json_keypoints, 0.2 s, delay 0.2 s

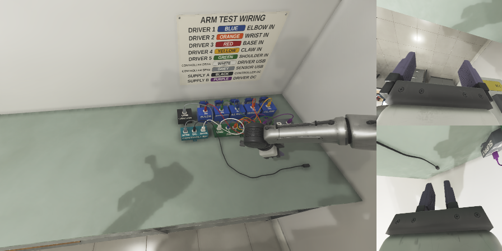R 458 -422 934, -12 -75 -65, 94 -30 17, 23. L 311 365 1218, 0 0 -100, 0 -100 0, 94. Base. Head -10 52. Camera 234 -13 1472, 61 -11 -79, -17 -98 0
{"right": {"points": [472.7, -331.8, 1011.8, 438.4, -415.9, 930.5, 478.5, -428.6, 938.0]}, "left": {"points": [310.6, 365.6, 1337.9, 310.6, 308.5, 1218.0, 310.5, 422.5, 1217.9]}, "base": [0.0, 0.0, 0.000], "head": [-0.174, 0.906]}

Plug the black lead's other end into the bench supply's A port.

{"right": {"points": [428.9, -404.6, 975.0, 398.6, -508.1, 918.3, 441.1, -512.0, 918.6]}, "left": {"points": [310.6, 365.5, 1337.9, 310.5, 308.5, 1218.0, 310.5, 422.5, 1217.9]}, "base": [0.0, 0.1, 0.000], "head": [-0.173, 0.906]}
